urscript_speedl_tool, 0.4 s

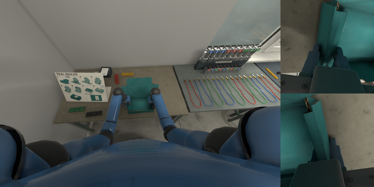R 119 843 399, 0 100 0, 100 0 8, 13. L -107 802 379, 25 97 2, 96 -26 8, 32. Base. Camera 858, 0 85 53, 100 0 0

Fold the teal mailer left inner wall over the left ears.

speedl(in_tool([0.000, 0.000, 0.000, 0.00, 0.00, 0.00]), a=5) # right
rq_move(255) # right
speedl(in_tool([0.001, -0.017, 0.054, 0.55, 0.00, 0.00]), a=5) # left
rq_move(173) # left
set_base([0.000, 0.000, 0.000])
